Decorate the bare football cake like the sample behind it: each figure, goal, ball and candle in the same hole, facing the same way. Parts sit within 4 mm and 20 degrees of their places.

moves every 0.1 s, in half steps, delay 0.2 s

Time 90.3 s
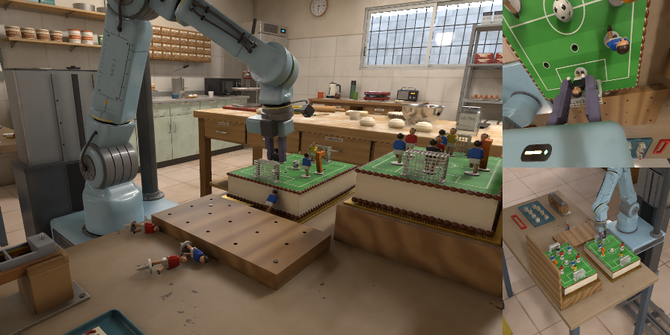C516 R518548432512598514575500434021e440461440

R500510500
hold
R500504500
hold
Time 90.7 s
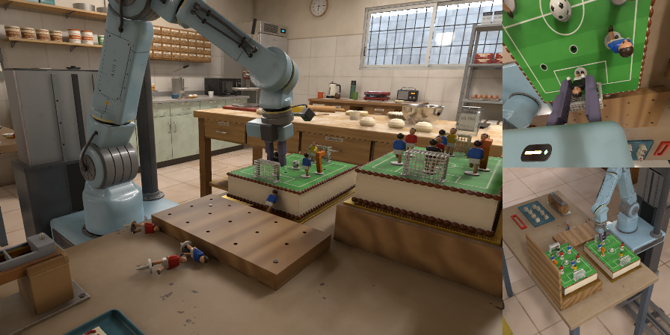C516 R518550432512598514575500434021e441461440

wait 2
R501502498500502500510e499502491
R503502497500502500512
R504502495
R506498496
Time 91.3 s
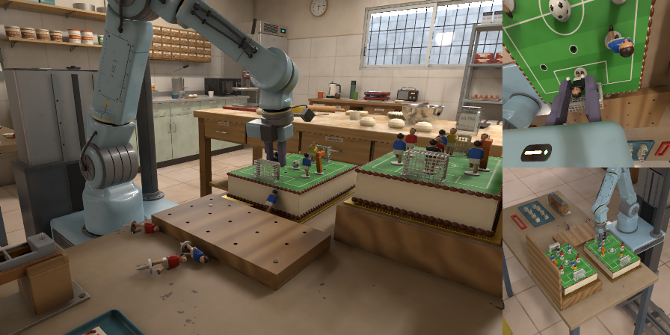C516 R518550431512598514574501433032e441461438

R503492497
R501486498
R498474499
R498464495498498499500
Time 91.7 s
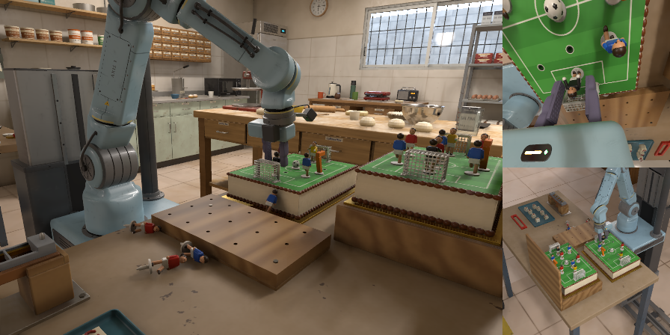C516 R519549431512598514575500433033e441461438

R495462492497492501500
R489466485496482505500
R482480474493470506500
R475494465491458507500
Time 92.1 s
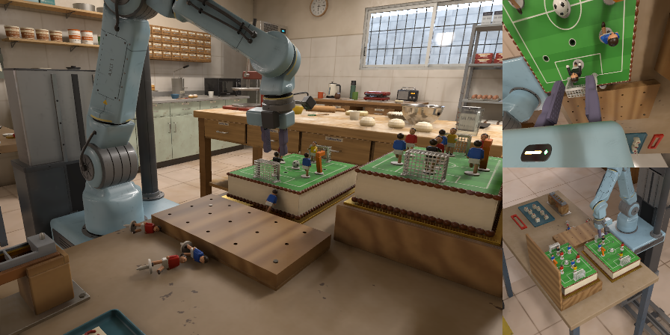C516 R518542429511599513577500437033e439460440

R471506459490448509500
R469514454489440511500
R467516453491438513500
R467516453492438514497
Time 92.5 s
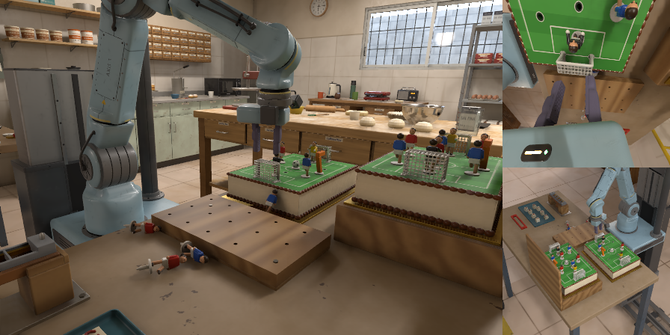C516 R511542420500600507596502472033e438461437

R469516454496438516500
R467516453497440518495
R469516452497440518500
R469516454500440517500
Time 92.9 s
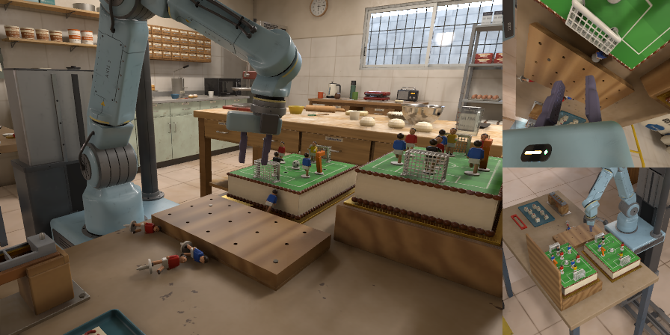C516 R504545409486599500597514518033e440462433

R467516453503440520495
R467516453505440521496
R467516451507440522500
R467514453508442523497e505512470
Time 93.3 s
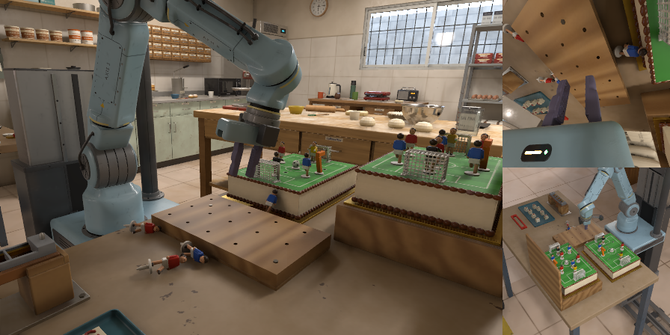C516 R497549399473596493576526559024e441464428

R467514453511442526500
R467514451513442527500
R469514454514442525500
R467514453516444525500
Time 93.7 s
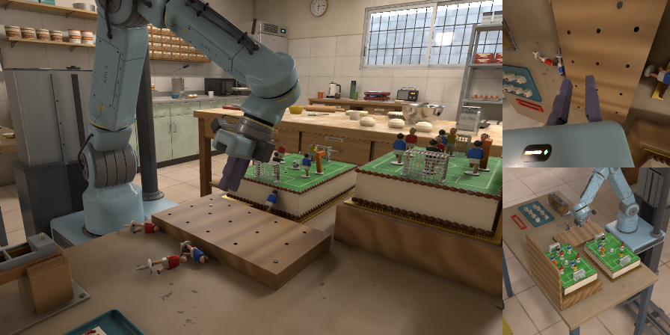C516 R489552389461591486538530587021e442466422

R467514453517446528500
R469516454521448529500
R468516455521450529500
R468516455519454529500
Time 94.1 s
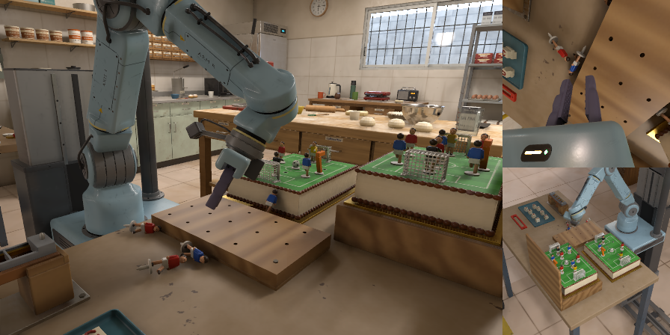C516 R482555378450584480494520598021e444469417

R471518463517462524500
R475520471514472518500
R482516480509484510500
R491512490505492504500
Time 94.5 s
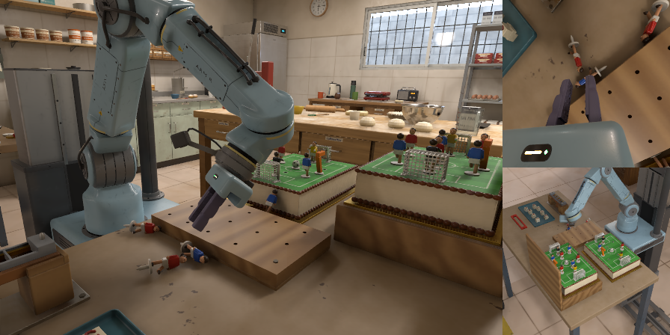C516 R475559370441577475464503593021e446472413

R495506496
R498502499
hold
hold
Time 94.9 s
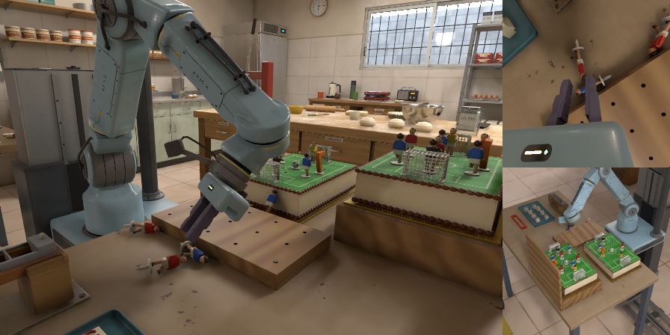C516 R474561369441577475461500592021e446473411

hold
R496508499
R490518494
R481532488499498502500
R477538487e496512477
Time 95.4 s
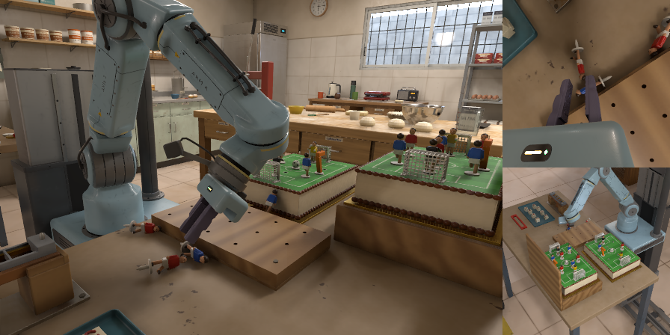C516 R473562368441577475461500592021e446473411

R478538490
R481530493
R489520496
R493512495500500500490
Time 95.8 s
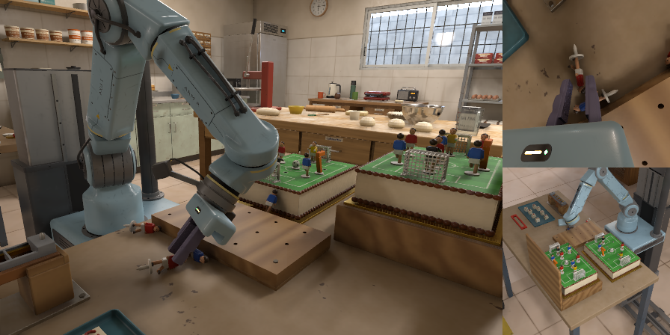C516 R469570366441576474460500592021e445476406

R501504492
R504500491501500498480
R504500495
hold
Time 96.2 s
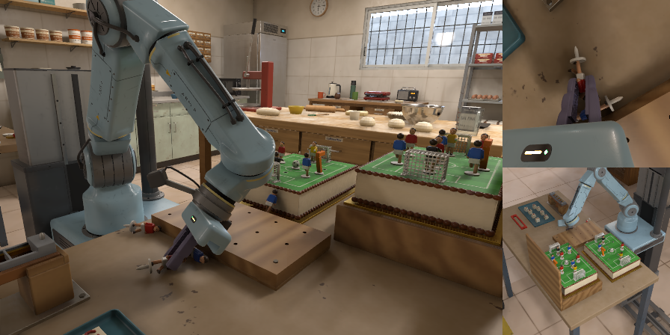C516 R468571365441576474460500592010e445476405

hold
R500500500
R500496500
R500488500
R500474500
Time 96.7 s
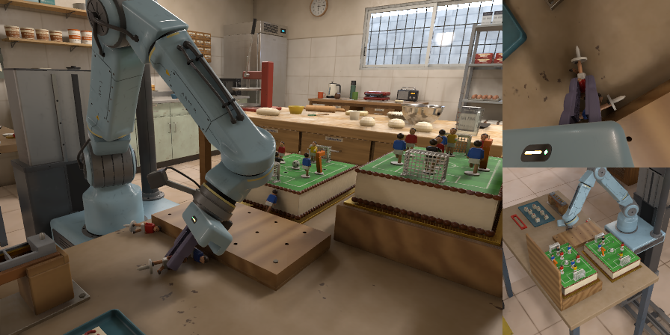C516 R468571364441577474460500592009e445476405

R502460501
R506442502
R511424504
R516406508499500502500
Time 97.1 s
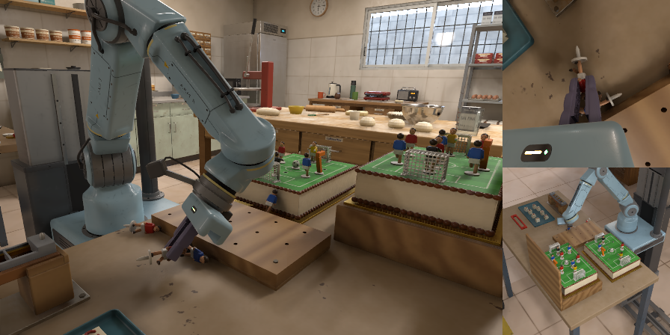C516 R469565365441577474460500592009e443473410

R520392510
R525384514498500499500
R528386515493502497500e487478540
R537388521486504492500e489480539
